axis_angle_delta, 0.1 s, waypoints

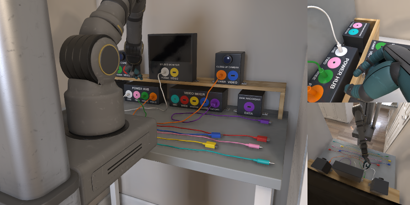R 606 220 148, 67 -16 -72, 23 97 0, 10, tips 13 24 104, 13 55 105, 5 37 60. Base. Camera -379 -392 363, 84 46 -28, 47 -88 -3

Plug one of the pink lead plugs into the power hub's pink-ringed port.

position: -2.6 -5.3 4.4; rotation: -0.01 0.00 -1.00 14.9; gripper: 1.0; thumb: 0.0 0.0 0.0; index: 0.0 0.0 0.0; middle: 0.0 0.0 0.0
base: 0.0 0.0 0.0
